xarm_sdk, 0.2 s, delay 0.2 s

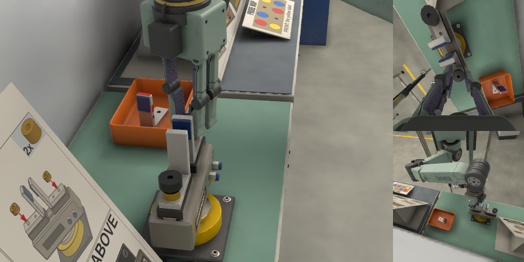R 664 174 136, 0 0 -100, 83 -56 0, 26. Camera 638 784 523, 3 -83 -56, -100 0 -5
arm.set_servo_cartesian([664.4, 173.9, 136.2, -179.7, 0.0, 56.0])
arm.set_gripper_position(183)

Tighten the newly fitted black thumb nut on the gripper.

arm.set_servo_cartesian([664.9, 173.4, 136.2, -179.9, 0.0, 56.1])
arm.set_gripper_position(2)
